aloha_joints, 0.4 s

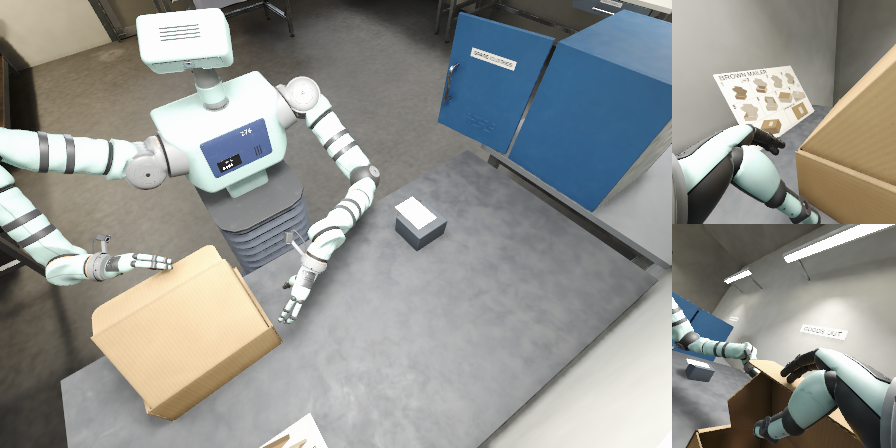R joints 11 134 -56 132 32 74 25, 295 -303 266, 23 72 -66, 61 42 67, 60, tips 13 3 105, 18 76 105, 4 76 105. L joints 54 21 -43 91 76 -62 57, 485 -103 149, -26 -58 -77, -86 50 -9, 80, tips 12 7 104, 18 -86 105, 3 -86 105. Torso joints 295. Base. Camera 884 -138 925, -54 28 -79, 54 84 -7
[0.940, 0.370, -0.754, 1.593, 1.335, -1.078, 0.993, 1.00, 0.012, 0.007, 0.104, 0.018, -0.086, 0.105, 0.003, -0.086, 0.105, 0.196, 2.332, -0.976, 2.301, 0.567, 1.289, 0.434, 0.75, 0.013, 0.003, 0.105, 0.018, 0.076, 0.105, 0.004, 0.076, 0.105, 0.295, 0.000, 0.000, 0.000]

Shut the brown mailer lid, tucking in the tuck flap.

[0.964, 0.269, -0.732, 1.352, 1.441, -0.998, 0.903, 0.99, 0.012, 0.007, 0.104, 0.018, -0.085, 0.105, 0.003, -0.085, 0.105, 0.196, 2.333, -0.977, 2.302, 0.566, 1.290, 0.434, 0.74, 0.013, 0.003, 0.105, 0.018, 0.076, 0.105, 0.004, 0.076, 0.105, 0.295, 0.000, 0.000, 0.000]
